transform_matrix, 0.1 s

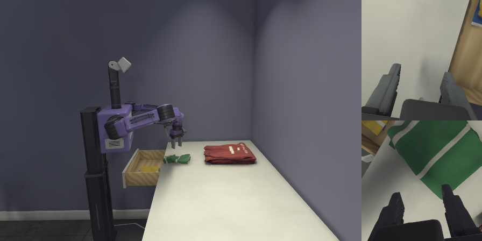R 431 37 936, -5 7 -100, 78 62 1, 54. L 420 361 934, 15 -17 -97, -98 12 -17, 57. Base. Camera 283 -1547 1456, 11 97 -21, 99 -12 -3
right matrix: -0.619 0.784 -0.047 0.431 0.781 0.620 0.069 0.037 0.084 0.006 -0.996 0.936; gripper: 0.054
left matrix: -0.143 -0.979 0.146 0.420 -0.978 0.117 -0.174 0.361 0.153 -0.168 -0.974 0.934; gripper: 0.057
base: 0.000 0.000 0.000

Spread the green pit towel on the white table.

right matrix: -0.770 0.638 -0.029 0.414 0.637 0.770 0.040 0.085 0.048 0.012 -0.999 0.927
left matrix: -0.147 -0.982 0.118 0.421 -0.977 0.126 -0.174 0.364 0.156 -0.141 -0.978 0.935
